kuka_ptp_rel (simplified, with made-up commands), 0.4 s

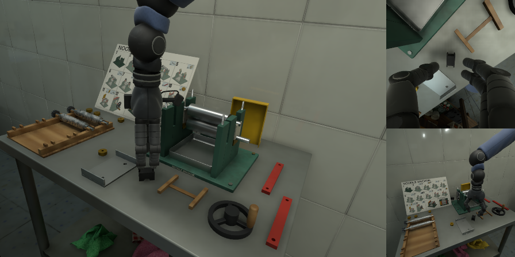R joints 82 58 -118 113 -59 -17 -53, 576 -377 876, 0 0 -100, -97 -25 0, 50, tips 0 -37 176, 15 36 178, -15 36 178. Torso joints 912. Camera 60 -482 1193, 91 -1 -42, 3 -100 8

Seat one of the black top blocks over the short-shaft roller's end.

PTP_REL {A1 -1.08, A2 -0.46, A3 -0.06, A4 -1.18, A5 0.86, A6 -0.10, A7 -0.84}
GRIP(42.1)
SET_thumb({thumb_x 0.0, thumb_y 4.3, thumb_z 0.0})
SET_index({index_x 0.0, index_y -5.4, index_z 0.1})
SET_middle({middle_x 0.0, middle_y -5.0, middle_z 0.1})
